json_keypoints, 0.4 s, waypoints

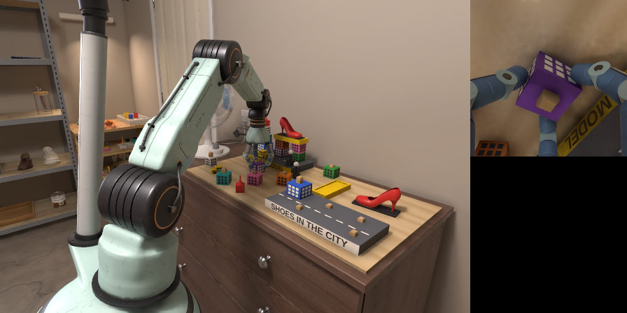R 501 273 921, 0 0 -100, 100 -6 0, 45, tips 0 -29 147, 28 15 147, -27 15 147. Base. Camera -187 -481 1275, 58 76 -30, 79 -61 -1
{"arm": {"points": [501.9, 272.9, 1040.9, 469.0, 274.6, 921.0, 533.9, 270.9, 920.8], "thumb": [0.0, -29.1, 146.7], "index": [27.5, 14.8, 147.0], "middle": [-27.3, 15.0, 147.0]}, "base": [0.0, 0.0, 0.000]}

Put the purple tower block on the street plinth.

{"arm": {"points": [501.7, 273.0, 1040.0, 477.9, 274.1, 920.1, 524.7, 271.5, 920.0], "thumb": [0.0, -16.8, 141.4], "index": [10.5, 6.3, 139.8], "middle": [-10.3, 6.7, 139.6]}, "base": [0.0, 0.1, 0.000]}
